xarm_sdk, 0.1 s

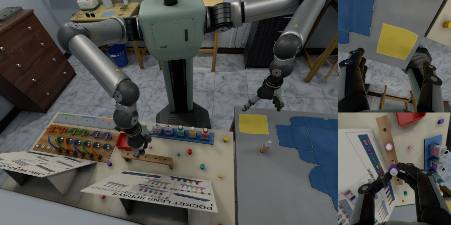R 616 -155 923, 0 0 -100, -93 36 0, 8, tips 0 -14 145, 23 13 146, 0 12 146, -23 87 141. L 419 393 890, -1 0 -100, 4 -100 0, 126, tips 0 76 145, 23 -74 147, 0 -74 147, -23 -74 147. Base. Camera 916 24 1557, -60 -9 -79, 1 99 -12
right.set_servo_cartesian([615.9, -155.5, 923.2, 179.9, 0.0, -111.1])
right.set_gripper_position(57)
right.move_thumb(0.0, -14.5, 144.5)
right.move_index(23.0, 13.2, 146.1)
right.move_middle(0.0, 11.7, 146.4)
right.move_ring(-23.0, 86.9, 141.4)
left.set_servo_cartesian([418.9, 392.8, 889.7, -179.8, 0.4, 2.6])
left.set_gripper_position(850)
left.move_thumb(0.0, 75.7, 144.9)
left.move_index(23.0, -74.0, 146.6)
left.move_middle(0.0, -74.0, 146.6)
left.move_ring(-23.0, -74.0, 146.6)
base.move(0.0, 0.0, 0.0)

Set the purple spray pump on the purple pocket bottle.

right.set_servo_cartesian([599.9, -146.8, 931.2, 179.8, 0.0, -96.6])
right.set_gripper_position(0)
right.move_thumb(0.0, -7.6, 141.9)
right.move_index(23.0, 7.4, 144.2)
right.move_middle(0.0, 6.9, 145.1)
right.move_ring(-23.0, 86.8, 141.4)
left.set_servo_cartesian([418.5, 393.0, 889.8, -179.8, 0.3, 2.6])
base.move(-0.1, -0.1, 0.0)
